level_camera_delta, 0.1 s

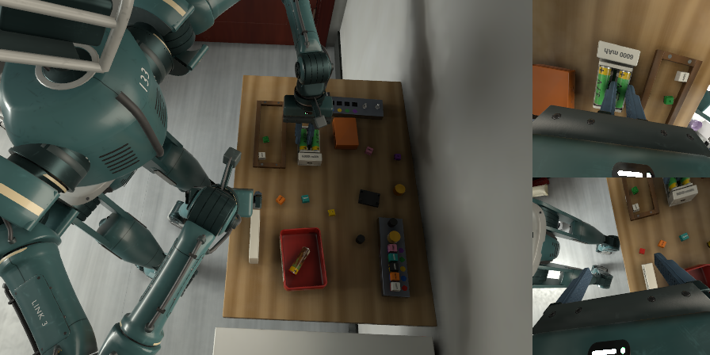R -67 719 310, 3 87 50, 100 -1 -5, 110. L 107 816 509, 0 98 -22, -100 0 4, 17. Base. Camera 841, 1 90 44, 100 -2 0

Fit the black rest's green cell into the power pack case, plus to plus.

R500499501 L500495501501500501483 B500500500
